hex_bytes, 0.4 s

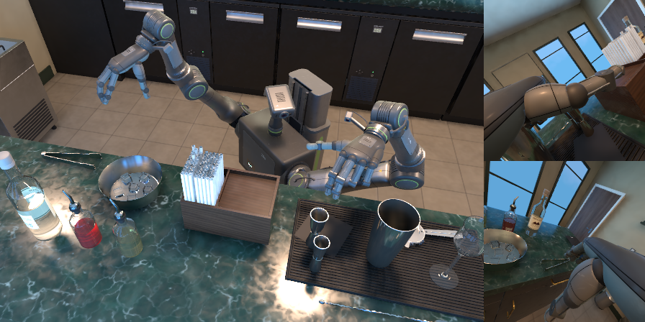R -368 677 987, -14 97 -21, -81 -24 -53, 114, tips 18 -13 147, 25 124 148, 5 125 149, -15 125 145, -33 123 122. L 243 709 624, -36 82 -45, 51 57 64, 37, tips 135 -34 76, 25 -89 150, 4 -89 149, -12 -48 80, -25 -46 72. Camera 1958, 0 70 72, 100 0 0

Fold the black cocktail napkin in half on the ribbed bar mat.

7EF7E8874800800800000800800800800800800800800800800800800800800800808843860800800800AD0800800800800800800800800800800800800800800800
